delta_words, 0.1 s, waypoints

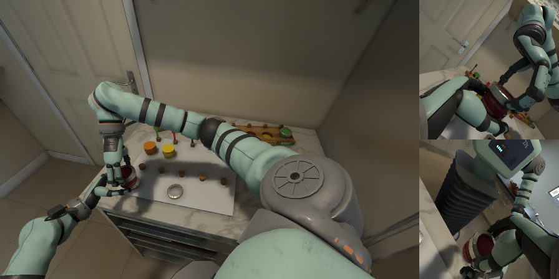R -229 404 289, 0 100 0, 7 0 -100, 52, tips 14 7 105, 18 72 105, 4 72 105. L -231 440 289, 95 3 30, 30 0 -95, 61, tips 13 -2 105, 17 -76 106, 3 -76 106. Base. Head -48 41. Camera 588, 2 68 73, 100 -4 0

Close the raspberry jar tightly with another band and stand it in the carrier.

R up 1 near 1 tipaway 0 close 14t501523497i499487499m500492499 L left 1 tipaway 0 close 15t500493500i500506500m500510500 B500500500 E503499
